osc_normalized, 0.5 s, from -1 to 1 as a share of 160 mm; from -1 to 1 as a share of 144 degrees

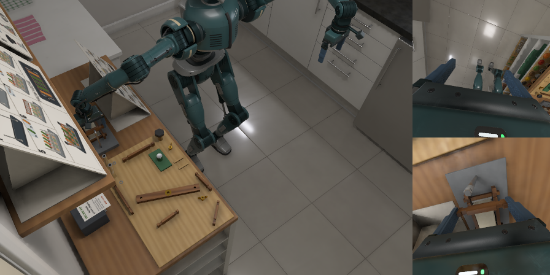R 7 -691 96, 0 0 -100, -12 -99 0, 104. L 540 209 391, 0 0 -100, 0 -100 0, 110. Base. Camera 1082 -952 1403, -44 39 -81, 65 76 1

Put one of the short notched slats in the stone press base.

[0.007, -0.001, -0.012, 0.000, 0.000, 0.003, -0.70, 0.000, 0.000, 0.000, 0.000, 0.000, 0.000, -1.00, 0.000, 0.000, 0.000]
